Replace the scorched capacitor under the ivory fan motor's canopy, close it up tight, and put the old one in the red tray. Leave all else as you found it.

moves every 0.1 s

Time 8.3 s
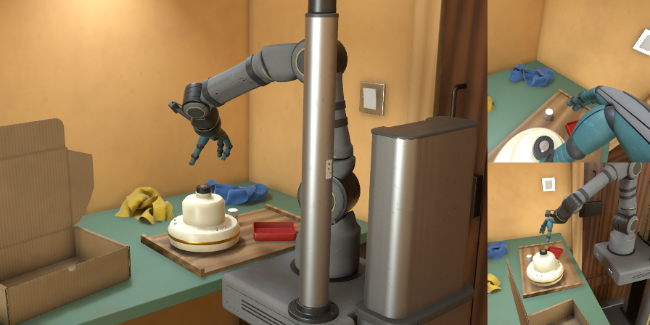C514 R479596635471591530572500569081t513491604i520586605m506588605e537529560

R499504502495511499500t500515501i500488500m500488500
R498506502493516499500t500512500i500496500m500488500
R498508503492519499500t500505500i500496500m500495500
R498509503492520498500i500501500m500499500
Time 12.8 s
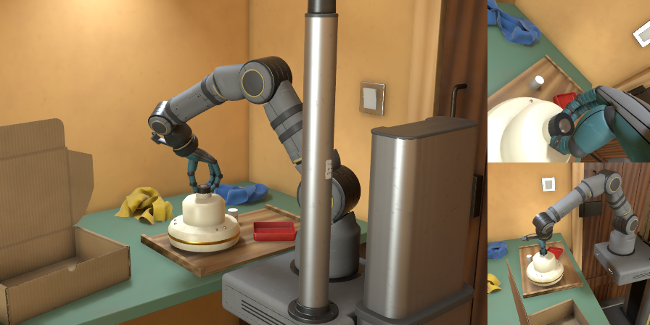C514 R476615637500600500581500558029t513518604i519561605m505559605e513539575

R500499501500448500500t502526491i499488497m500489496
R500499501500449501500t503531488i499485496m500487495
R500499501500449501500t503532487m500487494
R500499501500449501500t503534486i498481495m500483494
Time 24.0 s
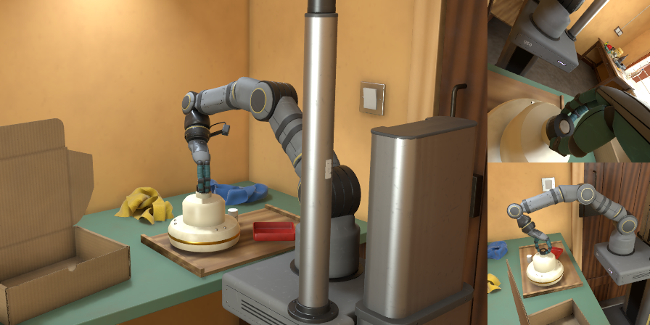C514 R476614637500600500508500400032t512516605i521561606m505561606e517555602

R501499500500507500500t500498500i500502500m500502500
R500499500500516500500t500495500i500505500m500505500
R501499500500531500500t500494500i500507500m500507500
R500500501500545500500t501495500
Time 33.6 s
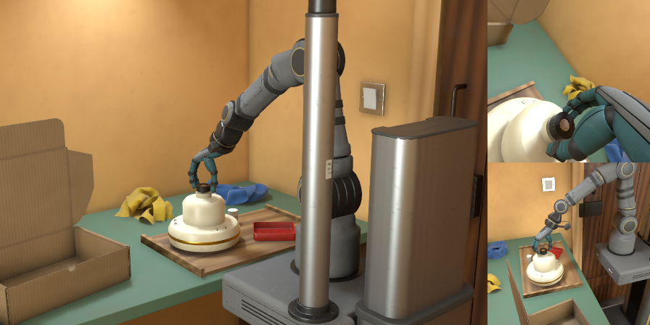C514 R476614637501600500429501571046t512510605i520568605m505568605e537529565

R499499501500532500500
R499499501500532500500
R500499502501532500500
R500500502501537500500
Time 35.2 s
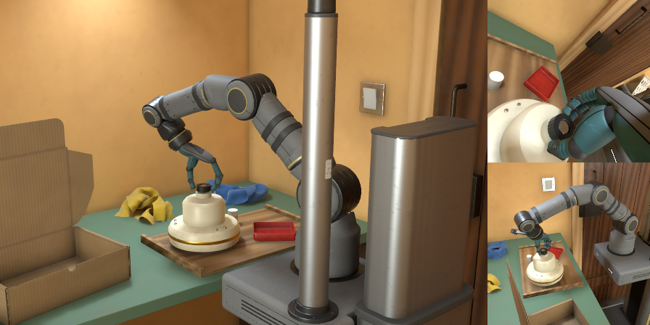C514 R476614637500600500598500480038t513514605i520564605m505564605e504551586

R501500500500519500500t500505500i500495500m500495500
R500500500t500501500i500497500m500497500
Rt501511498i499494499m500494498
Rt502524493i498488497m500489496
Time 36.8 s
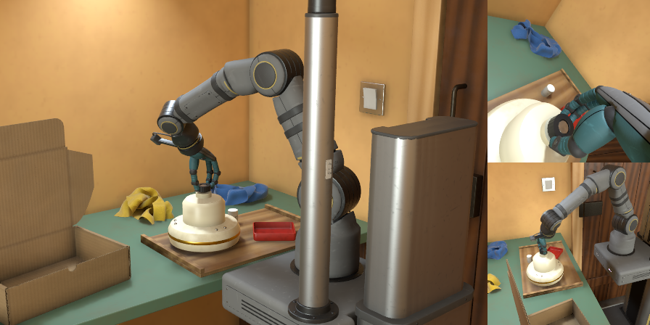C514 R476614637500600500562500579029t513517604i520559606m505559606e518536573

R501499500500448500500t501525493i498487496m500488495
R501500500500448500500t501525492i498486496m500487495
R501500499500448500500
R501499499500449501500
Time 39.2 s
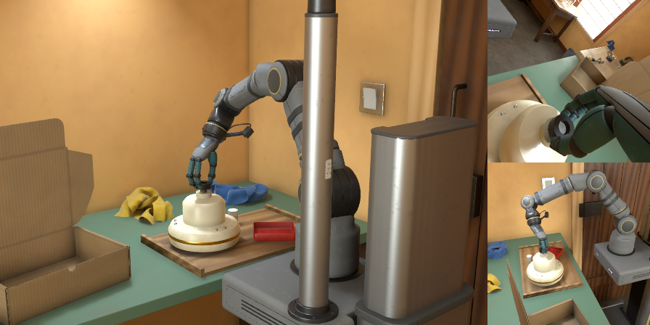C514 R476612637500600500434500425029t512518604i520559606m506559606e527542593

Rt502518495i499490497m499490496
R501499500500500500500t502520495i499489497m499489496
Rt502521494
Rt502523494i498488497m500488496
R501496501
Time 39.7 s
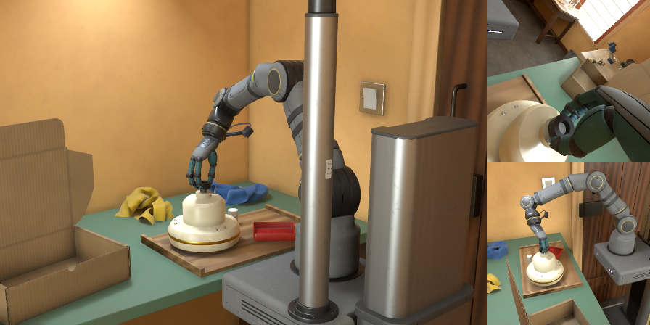C514 R476612637500600500434500425028t512518604i520558605m505559605e526543593

R501491501t502522494
R501483500500502500500
R501478497500504500500t502519495i499489497m500489496
R503484483500507500500t502518495i499490497m500490496
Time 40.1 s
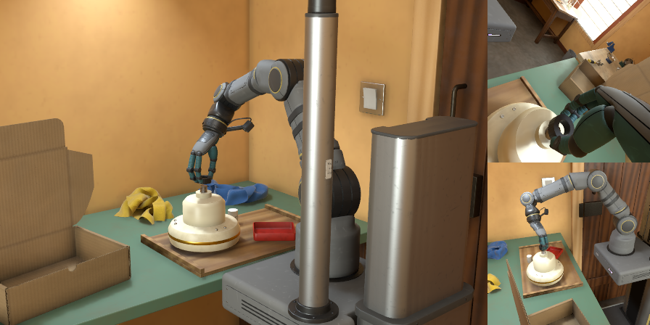C514 R476607637500600500433500426028t512518605i520558605m505559605e527541592

R506495467500511500500t502517496m500490497
R509512453500513500500i499491498m500491497
R511525448500514500500t502520495i499490498m499490497
R511536449500513500500t502521495
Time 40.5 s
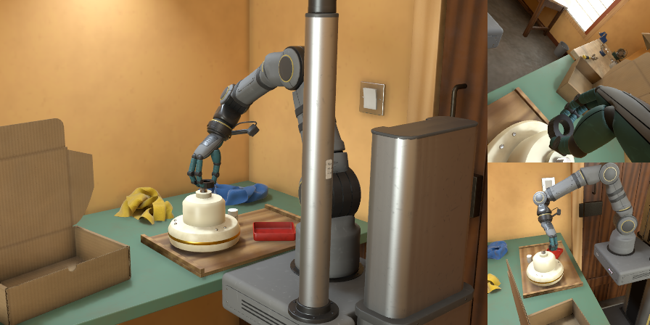C514 R478608626500600500424500435029t513517605i520558605m506559605e532534579

R510542453499514500500t502520495
R509548459499514500500t502519495i498491497m500491497
R507553466499514500500t502517496
R506556476500513500500t501516496i499492497m500492497
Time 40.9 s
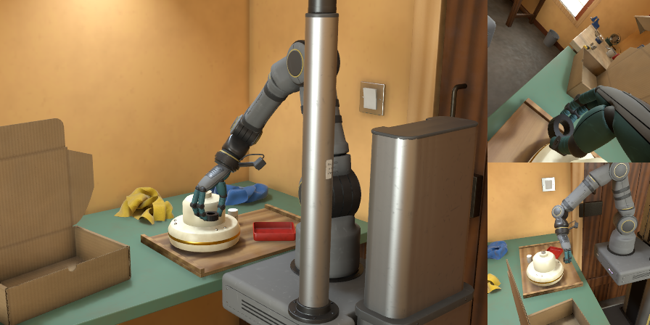C514 R482625608500600500413500450029t513517605i520558605m505559605e535531572

R504556484500512500500t501518496i499491498m500491497
R503548492500510499500t502521494i499489497m500490496
R501538497500508499500t501519495i499491498m500491497
R501526500t500507499i499497499m500497499
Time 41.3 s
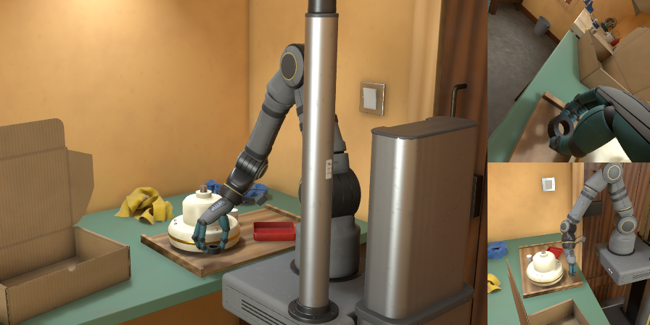C514 R483643604500600500408500462028t513517604i520558605m505559605e532533579

R500517500t500499500i500501500m500501500
R500509500t500499500i500501500m500501500
Rt500498500i500502500m500502500
Rt500498500i500502500m500502500
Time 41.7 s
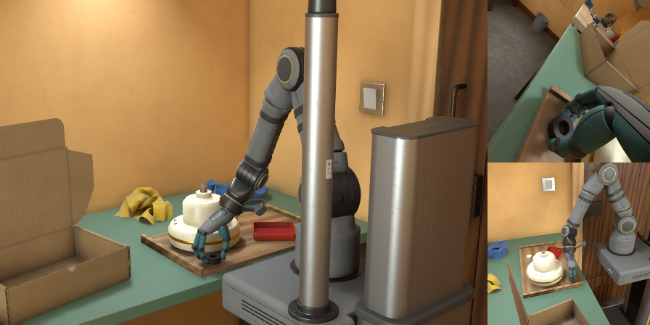C514 R483648604500600500407500463033t513515605i520560605m505561605e531535582

Rt500495500i500505500m500505500
Rt500493500i500509500m500509500
Ri500508500m500508500
Rt500497500
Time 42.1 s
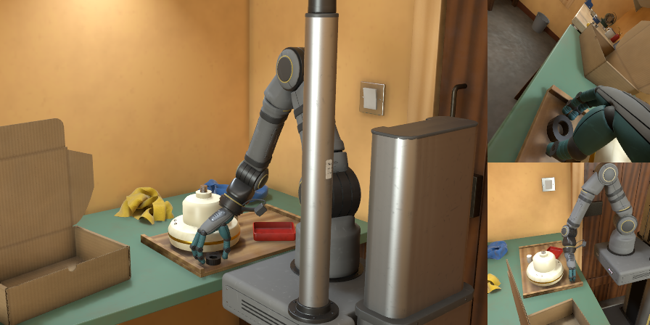C514 R483648604500600500407500463047t512509605i520568605m505569605e531535582

R500499501
R500499502i500501500
hold
hold
hold
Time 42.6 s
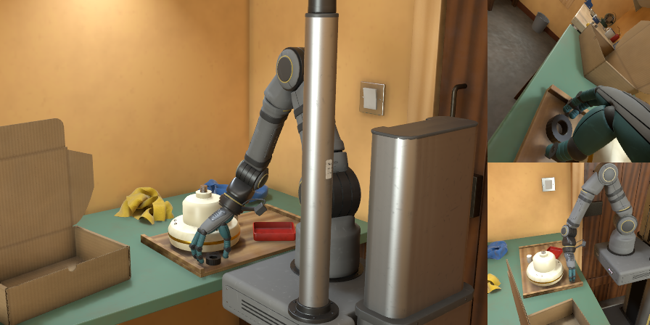C514 R483648604500600500407500463050t512508605i520570605m505570605e531535582

R500496500
R500491500t500498500i500503500m500502500
R500484500500502500500
R500478501500505500500
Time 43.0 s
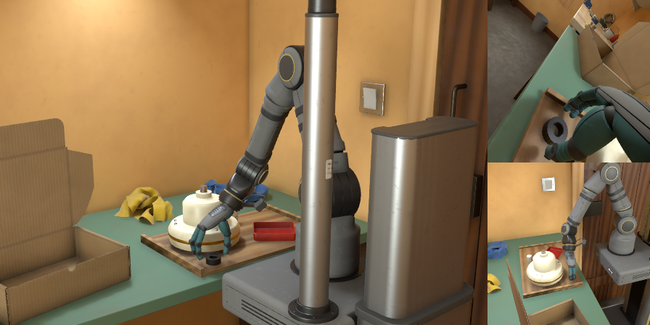C514 R482644604500600500407500464053t512506605i520572605m505572605e532534580

R500468502500510501500
R500460504500514500500
R499454508500518500500
R498453513500520500500
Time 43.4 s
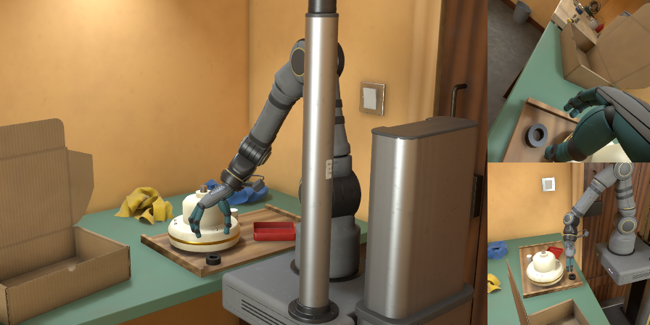C514 R482630606500600500402500481054t512506605i520573605m505572605e537530568

R496455520500521500500
R494458527499522500500
R493463535499522500500
R492467541500522500500
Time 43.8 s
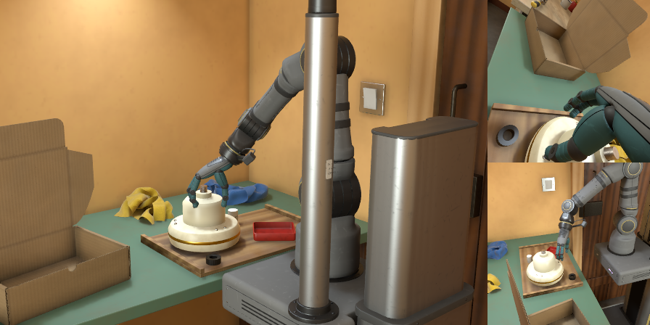C514 R480616615500600500400500507054t512506605i520573605m505572605e541528559

R491471547500521500500
R490473550500521500500
R490479548500521501500
R491484542501519500500
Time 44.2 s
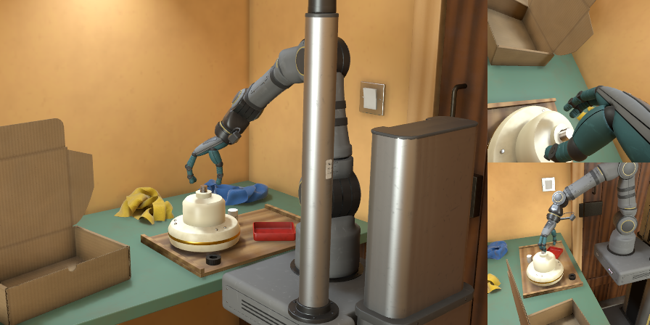C514 R477607632500600499405500532054t512506605i520573605m505572605e539529564

R494495529501515500500
R497504516501511500500
R499507506
hold
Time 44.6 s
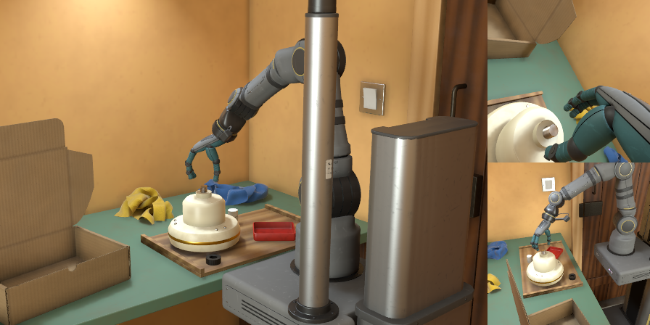C514 R476608637500600500410500544054t512506605i520573605m505572605e537529567

hold
hold
R500505500
R500511500
R500520500
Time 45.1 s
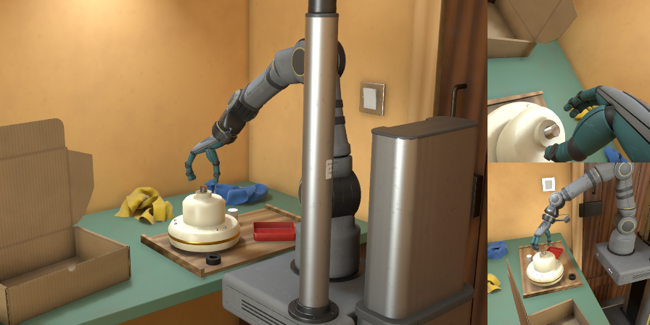C514 R476609637500600500410500544054t512506605i520573605m505572605e537530567

R500525501t500502500i500497500m500497500
R500524501t500508500i500491500m500492500
R500518501t500511500i500488500m500488500
Rt500511500i500495500m500495500
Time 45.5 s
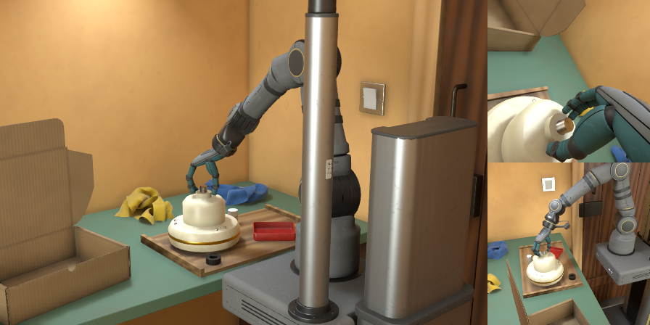C514 R476617637500600500410500544040t512512605i521565605m505565605e536530571

R500504500t500503500i499495500m500495500
Rt501506499i499496500m500495499
Rt502525493i498486497m500486495
Rt505541482i498479493m499479491
R501499500i498479493
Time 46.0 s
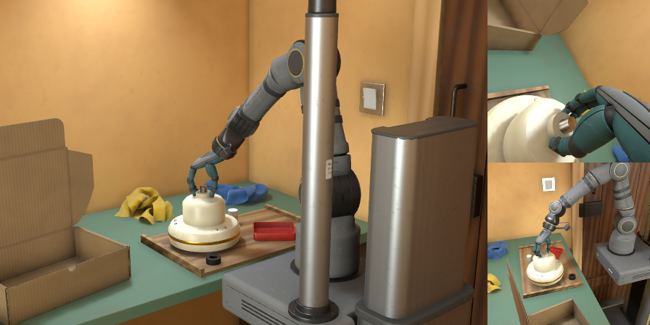C514 R476618637500600500410500544031t513517604i520561605m505561605e535531571

R501495501t503533488i498484496m499484494
R500488501t501525492i498488497m500487496
R500478501t501518495i499491498m500491497
R500470500t500512497i499494499m501494498
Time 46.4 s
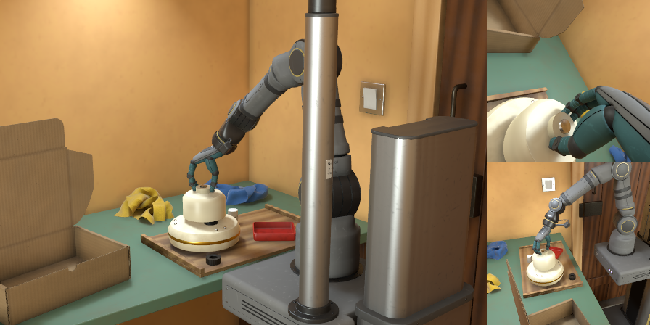C514 R476613637500600500410500544033t513516604i520561605m505561605e536530570

R500465500t500510498i499495499m500495499
R500464501t500510498
R500464501499501500500t500514497i499494498m500493498
R500463501499502500500t501522494i499490497m500489496
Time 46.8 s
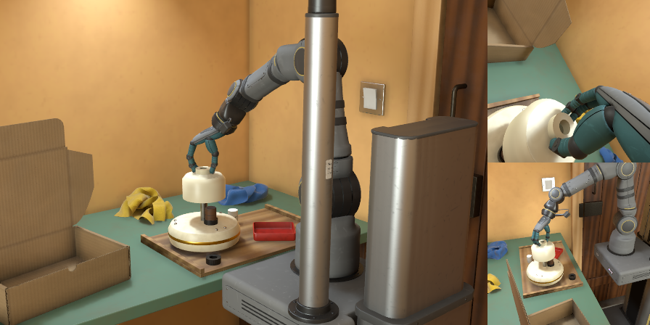C514 R476603637500600500410500544033t512516604i520561605m505562605e538529565

R499456500500506500500t503529491i499486497m500485495
R497452497500511500500t504533488i498484496m500484494
R489456490500516500500t504534488i498484496m499483494
R481468482500519500500t504534487i498482495m499481493
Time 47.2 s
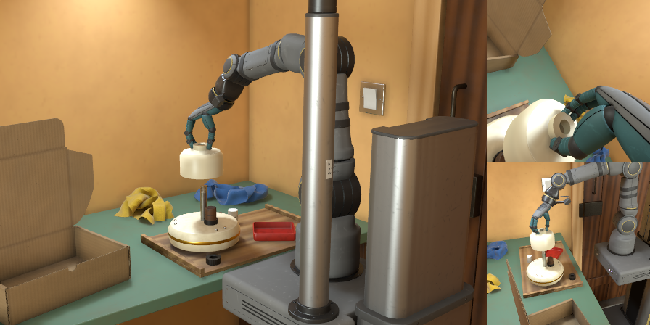C514 R475587636500600500416500554032t512517604i520561605m505561605e540528559

R472492474500519500500t503531489i498483496m499483494
R466514468500518500500t503527492i498486497m500485496
R465532463500516500500t502523494i499489498m500488497
R468540461500516501500t501518496i499491498m501490497
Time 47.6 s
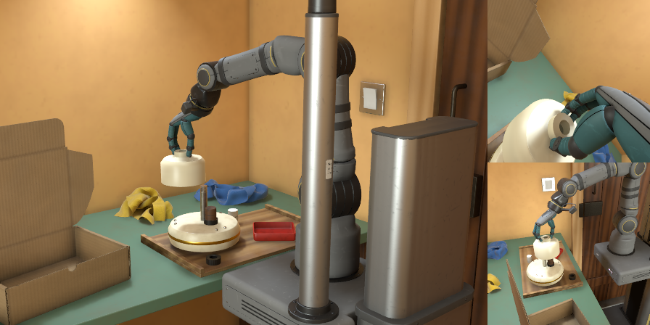C514 R462591624501600500431500572032t512516604i520560606m505561606e540528556

R474542458500515501500t501513498i499493499m500492498
R479542456500515501500t501510498i499495499m500494498
R484542453500515500500t501508499i499496499m500495499
R488542452500515500500t501509499
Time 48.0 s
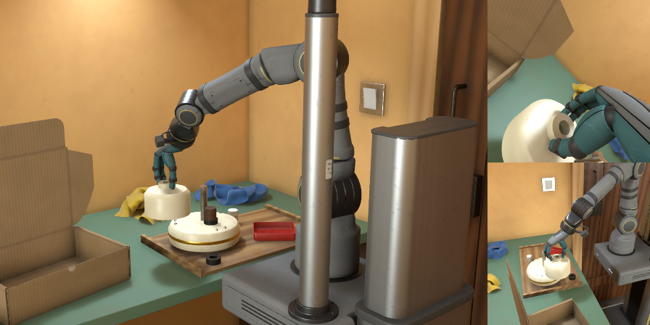C514 R455606608501600500445500584034t512514604i520560605m505561606e537528556

R491545455500515501500t501514498i499494499m500493498
R494548460500515501500t502522495i499491498m500490497
R496551470499515501500t502524494i499489498m500488496
R497551480499514500500i499488497
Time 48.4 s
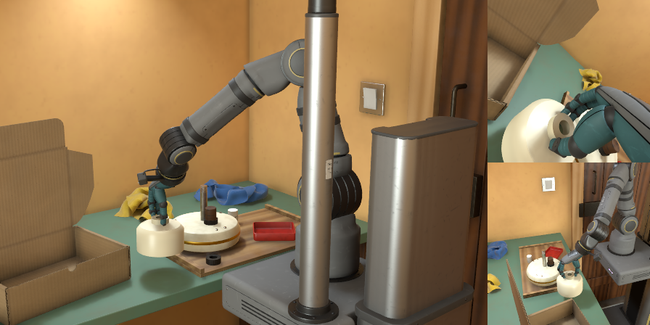C514 R453620595500600500459500591032t512516605i520560605m506561606e531530563

R498543490499511500500t502521495i499489498
R499534496500508500500t501516497i499492498m499491497
R500522500t500505499i499498499m500497499
R501515500500502501500t500499500i500501500m500501500
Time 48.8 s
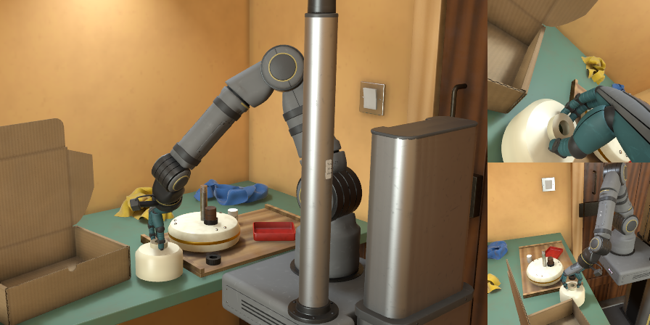C514 R452634592500600500469500595034t512514605i521560605m506561606e521534571

R501508501t500499500i500502500m500502500
Rt500499500i500502500m500502500
Rt500499500i500502500m500502500
Rt500495500i500506500m500507500
Rt501491500i500510500m500513500
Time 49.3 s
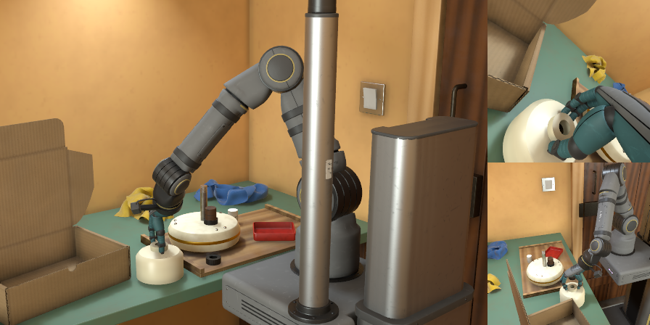C514 R452636592500600500469500595040t512512605i521564605m506564605e520535571

Rt501493500i499509500m500513500
Rt501497500i499505500m500505500
R500499501m500499500
R500495501
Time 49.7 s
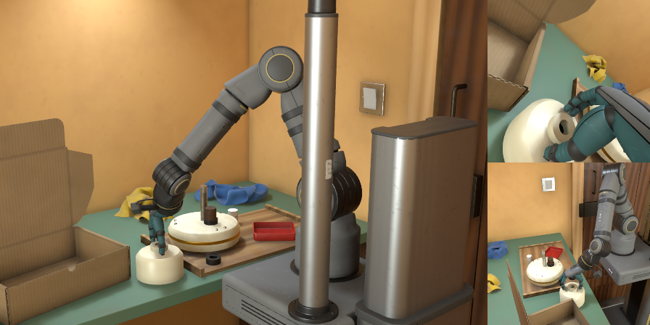C514 R452636593500600500469500595056t513505605i520573605m506575605e520535571

R500489501500501500500t500503500i500498500m500498500
R501481501500505502500t500505500i500496500m500495500
R502475502501510504500i500496500m500495500
R505471504501515506500t500504500i500498500m500498500
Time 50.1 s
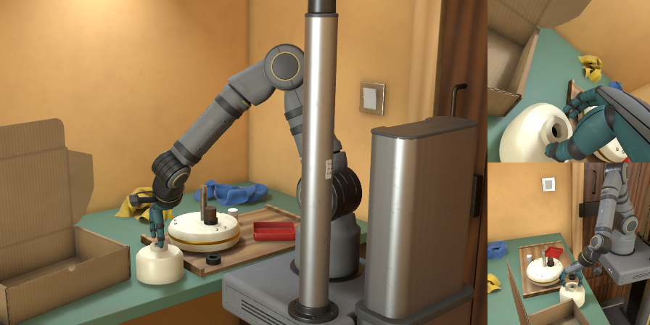C514 R452630593498600500474499597048t513509605i520569605m506570606e523533569

R508470508502518508500t501519497i499491499m499491498
R513473513502521509500t500503500i500498500m500497500
R517478517502521509500t500496500i500501500m500501500
R521484522502521509500t499491501m500503501
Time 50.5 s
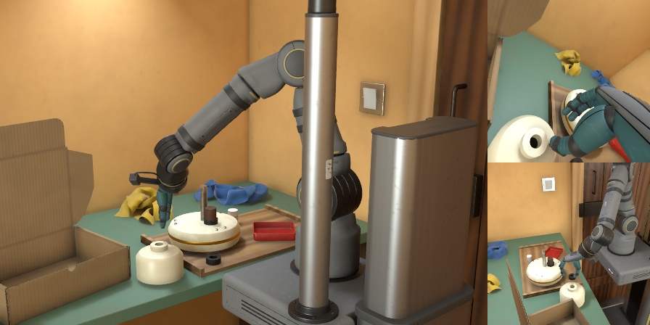C514 R455622596489599504494496600034t513518604i519565605m505565605e529530563

R524488525502521509500m500502500
R527493528502521509500
R528495530502522509500
R530498532502522509500
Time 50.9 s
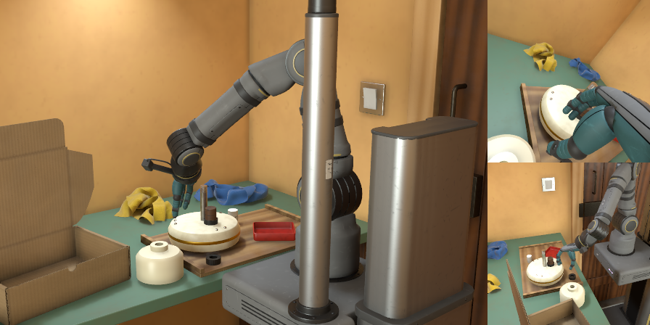C514 R464618606479597511523494597044t513511605i520568605m505568605e533529560

R530498532502521509500
R531499532502521509500
R531499532502521508500
R530499532502521508500
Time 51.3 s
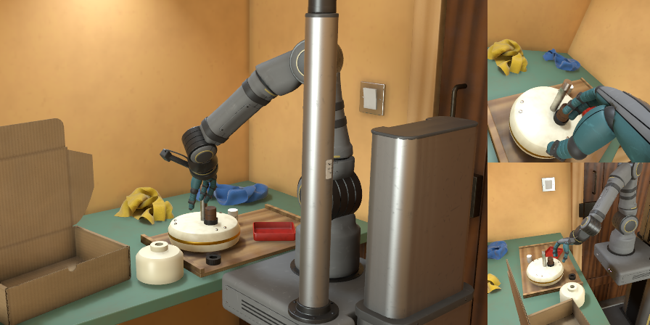C514 R475617617472594519548496588044t513511605i520568605m505568605e536529558

R528499530502520508500
R523499525502517507500
R517499518501512505500
R509499510501507503500
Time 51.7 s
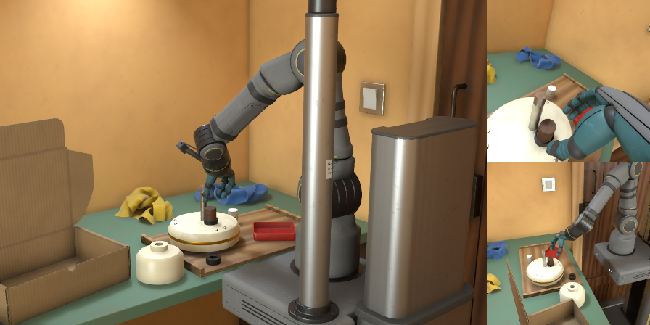C514 R483617626469591527566500575044t513511605i520568605m505568605e536529559

hold
hold
hold
R500504502
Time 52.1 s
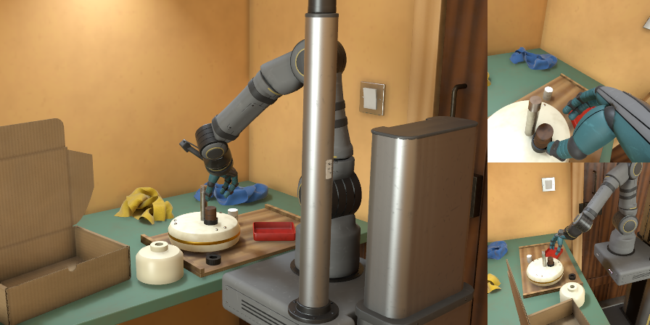C514 R484617627469590529568500574044t513511605i520568605m505568605e536529559

R499509504
R496517507
R493522509
R492525509
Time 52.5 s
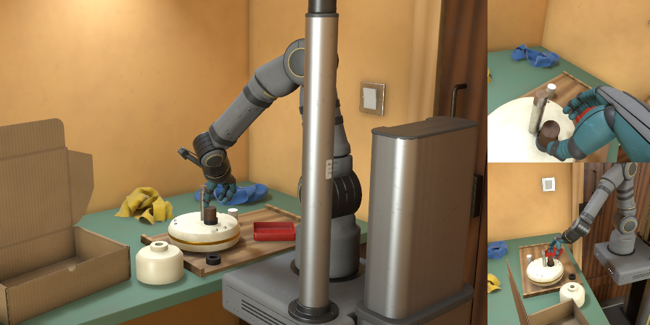C514 R483623629469591529568500574044t513511605i520568605m505568605e533529564

R493523508t500504500i500497500m500497500
R494518506t500509500i500492500m500492500
R496512504t500512500i500488500m500488500
R498507503t500503500i500499500m500499500
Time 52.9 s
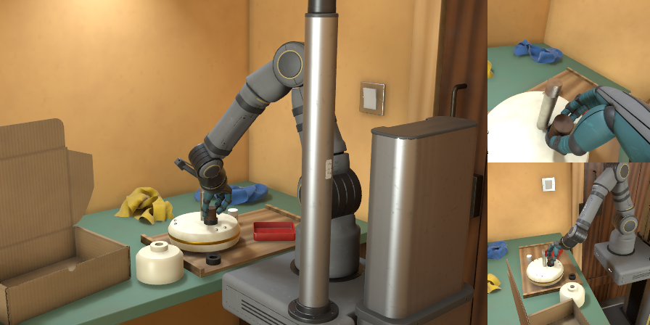C514 R481629631469591529568500574026t513520605i520559605m505559605e529532571

Rt501507498i500497499m500497499
R500500501t501511497i500495499m500495498
Rt501512497i500493499
hold
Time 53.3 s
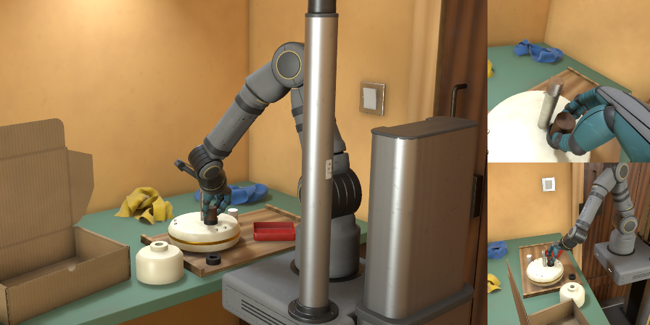C514 R481629631469591529568500574022t513523604i520558605m505558604e528532572

hold
R500495501
R500491501
R501484501500498500500
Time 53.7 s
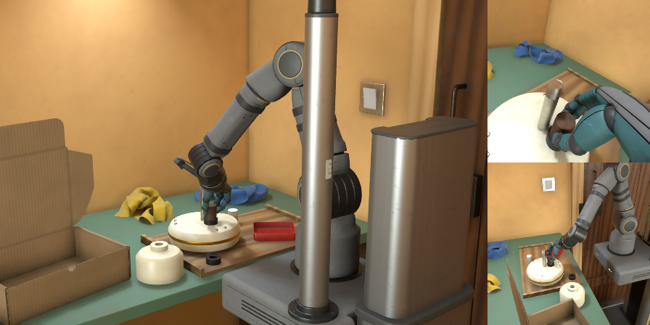C514 R481627631469590529568500574022t513523604i520558605m505558604e529532571

R502480502500496500500
R506472506500492500500
R513469513500487500500
R526475525500483500500
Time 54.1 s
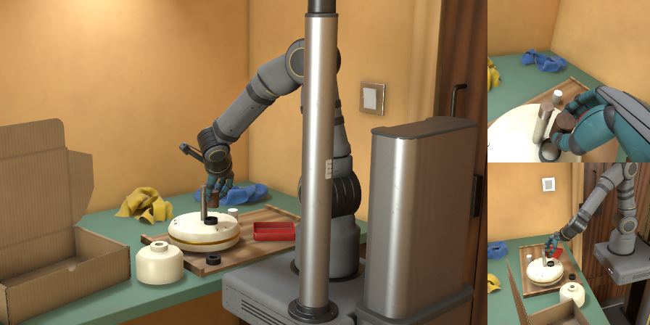C514 R482619633466590526561500579022t513523604i520558605m505558604e534529564

R537487535500481500500
R547498539500481500500
R550504535500482500500
R544505523500486500500
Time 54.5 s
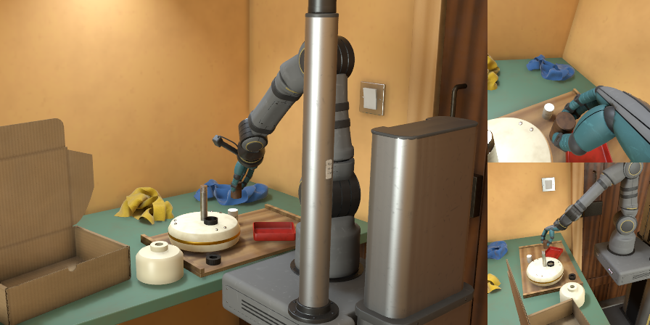C514 R499617645461591517539500592022t513523604i520558605m505558604e540528559

R534504513500490500500
R526503507500492500500
R524503505500493500500
R524503505500493500500
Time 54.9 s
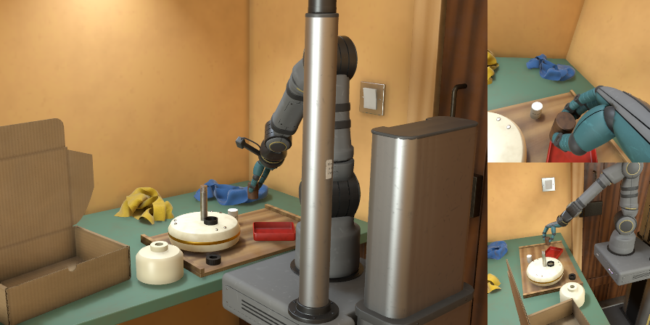C514 R508618648459590513530500595022t513523604i520558605m505558604e542528558

R529510505500491500500
R536520504500486499500
R535531503499483499500
R526537502500484500500e492506539
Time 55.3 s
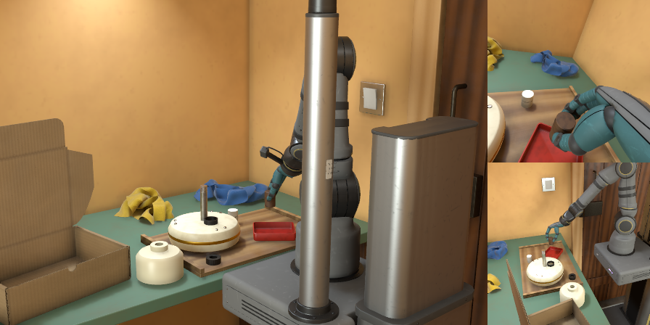C514 R520626649458591506514500599022t513523604i520558605m505558604e543529563

R514535502500488500500e489508538
R505527501501491500500
R503516501
R501507501500498500500
